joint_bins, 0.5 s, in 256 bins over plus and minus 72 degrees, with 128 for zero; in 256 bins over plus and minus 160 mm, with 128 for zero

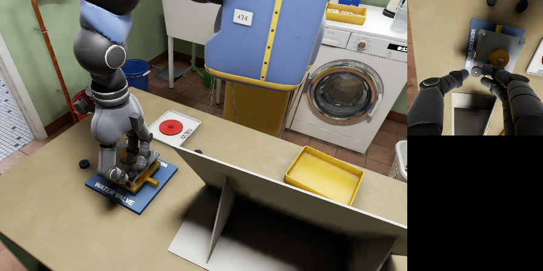R joints 120 27 -118 102 -71 23 -18, 773 -122 106, 0 1 -100, -100 1 0, 26, tips 0 -25 177, 15 23 178, -15 23 178. Torso joints 580. Camera 1090 160 552, -71 -25 -66, -36 93 3

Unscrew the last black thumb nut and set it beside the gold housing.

122 131 137 128 120 124 219 43 128 128 128 128 128 128 128 128 128 128
